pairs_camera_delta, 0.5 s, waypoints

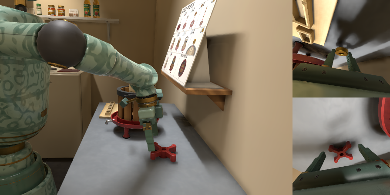R 24 140 701, 16 96 22, 15 -25 96, 104. L 40 74 1056, 15 91 -38, 96 -3 29, 37. Base. Camera 362, 4 -97 -24

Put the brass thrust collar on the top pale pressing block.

R: position x=+0 y=+0 z=+0 | L: position x=-84 y=-145 z=-73 rotation rx=+0.1 ry=-1.2 rz=-0.4 grip=-10 | base forward=+0 left=+0 turn_left=+0.0
